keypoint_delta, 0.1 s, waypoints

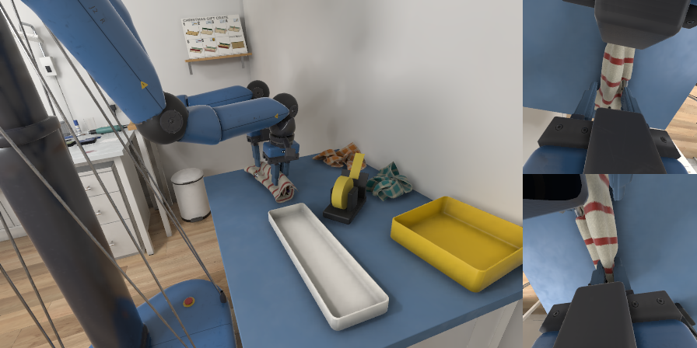R 19 362 724, -12 99 10, 93 7 36, 17. L -20 339 824, 2 99 -14, -93 -3 -36, 46. Base. Camera 397, -4 42 91, 100 10 0

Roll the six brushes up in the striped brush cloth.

R500500499508500505491499499 L469483494530507512530489512 B500501500
